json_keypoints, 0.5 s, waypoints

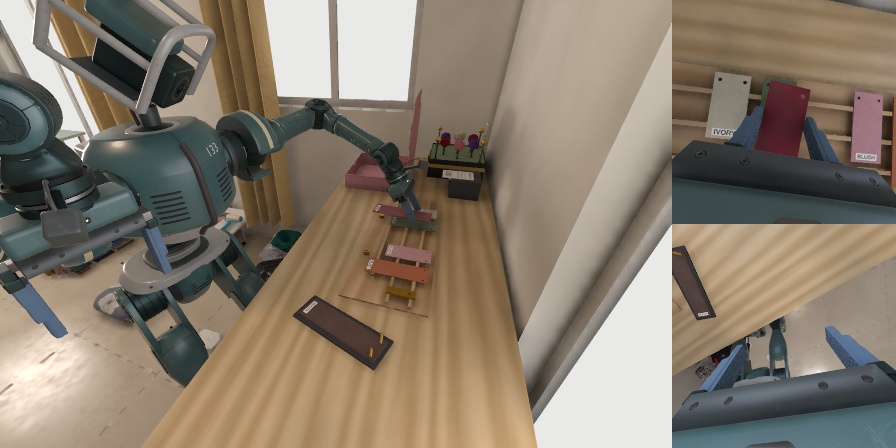R 321 -241 304, 0 0 -100, 0 -100 0, 110. L 425 524 66, 50 10 -86, 17 -98 -1, 57. Base. Camera 699 -300 563, -49 68 -54, 82 57 -3
{"right": {"points": [321.3, -240.8, 424.1, 321.3, -175.8, 304.1, 321.3, -305.8, 304.1]}, "left": {"points": [365.0, 511.6, 169.7, 431.2, 485.7, 65.7, 418.0, 561.4, 66.8]}, "base": [0.0, 0.0, 0.000]}

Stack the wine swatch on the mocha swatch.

{"left": {"points": [386.2, 317.9, 165.7, 449.6, 287.6, 62.2, 444.6, 357.8, 62.6]}}
